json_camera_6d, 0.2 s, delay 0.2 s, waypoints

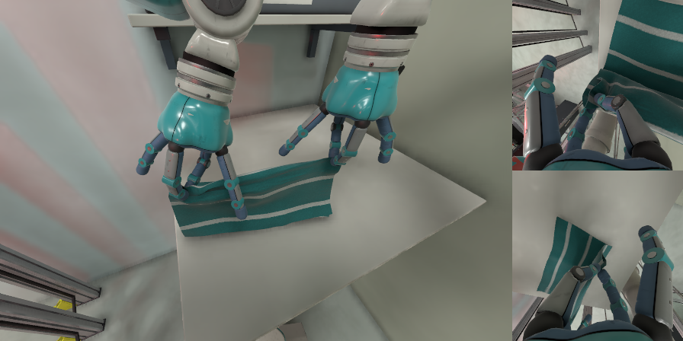R 128 -25 277, 0 74 68, -9 67 -73, 0, tips 0 -4 124, 75 0 122, 0 9 123, -83 0 119. L -97 27 242, -31 86 41, 27 -33 90, 0, tips 0 3 122, 75 0 122, 0 -8 122, -85 0 118. Base. Head -6 42. Camera 297, 0 -74 -67
{"right": {"position": [0.128, -0.025, 0.277], "rotation": [0.995, 0.063, -0.071, -0.095, 0.675, -0.732], "gripper": 0.000, "thumb": [0.000, -0.004, 0.124], "index": [0.075, 0.000, 0.122], "middle": [0.000, 0.009, 0.123], "ring": [-0.083, 0.000, 0.119]}, "left": {"position": [-0.097, 0.027, 0.242], "rotation": [-0.911, -0.392, 0.125, 0.267, -0.333, 0.904], "gripper": 0.000, "thumb": [0.000, 0.003, 0.122], "index": [0.075, 0.000, 0.122], "middle": [0.000, -0.008, 0.122], "ring": [-0.085, 0.000, 0.118]}, "base": [0.000, 0.000, 0.000], "head": [-0.104, 0.734]}

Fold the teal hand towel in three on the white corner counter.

{"right": {"position": [0.131, -0.030, 0.256], "rotation": [0.996, 0.053, -0.068, -0.086, 0.670, -0.737], "gripper": 0.000, "thumb": [0.000, 0.024, 0.101], "index": [0.077, 0.000, 0.121], "middle": [0.000, -0.029, 0.090], "ring": [-0.083, 0.000, 0.119]}, "left": {"position": [-0.094, 0.027, 0.222], "rotation": [-0.890, -0.447, 0.095, 0.245, -0.292, 0.925], "gripper": 0.000, "thumb": [0.000, -0.023, 0.101], "index": [0.075, 0.000, 0.122], "middle": [0.000, 0.028, 0.091], "ring": [-0.086, 0.000, 0.117]}, "base": [0.000, 0.000, 0.001], "head": [-0.104, 0.733]}
